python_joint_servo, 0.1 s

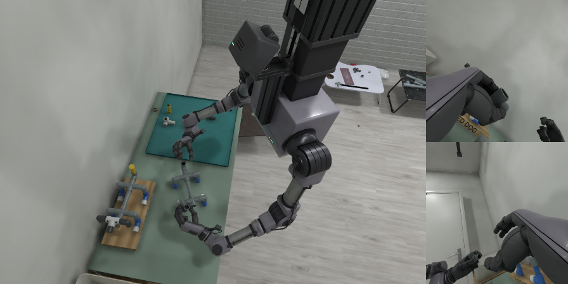R joints -13 26 89 146 -62 -70, 375 -166 234, 17 98 -13, 72 -3 70, 55, tips 15 12 125, 24 82 125, 5 82 125, -11 40 66, -27 38 60. L joints 2 7 74 123 -63 -39, 455 61 204, 0 -100 7, -94 -3 -35, 20, tips 15 -27 124, 22 -62 125, 5 -63 125, -12 -43 56, -28 -41 51. Torso joints 586. Base. Camera 539 560 1428, -22 -53 -82, -94 35 3
right.servo_j([-0.234, 0.449, 1.558, 2.545, -1.084, -1.217])
right.gripper.move(0.055)
right.move_thumb(0.015, 0.012, 0.125)
right.move_index(0.024, 0.082, 0.125)
right.move_middle(0.005, 0.082, 0.125)
right.move_ring(-0.011, 0.040, 0.066)
right.move_little(-0.027, 0.038, 0.060)
left.servo_j([0.039, 0.124, 1.284, 2.152, -1.100, -0.686])
left.gripper.move(0.020)
left.move_thumb(0.015, -0.027, 0.124)
left.move_index(0.022, -0.062, 0.125)
left.move_middle(0.005, -0.063, 0.125)
left.move_ring(-0.012, -0.043, 0.056)
left.move_little(-0.028, -0.041, 0.051)
torso.move(0.586)
base.move(0.000, 0.000, 0.000)

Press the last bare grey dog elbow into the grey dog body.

right.servo_j([-0.194, 0.460, 1.406, 2.489, -1.113, -1.001])
right.move_thumb(0.015, 0.011, 0.125)
right.move_ring(-0.012, 0.041, 0.065)
right.move_little(-0.027, 0.038, 0.059)
left.servo_j([0.026, 0.144, 1.239, 2.091, -1.108, -0.606])
left.gripper.move(0.006)
left.move_thumb(0.016, -0.046, 0.118)
left.move_index(0.021, -0.055, 0.123)
left.move_middle(0.005, -0.052, 0.120)
left.move_little(-0.028, -0.040, 0.051)
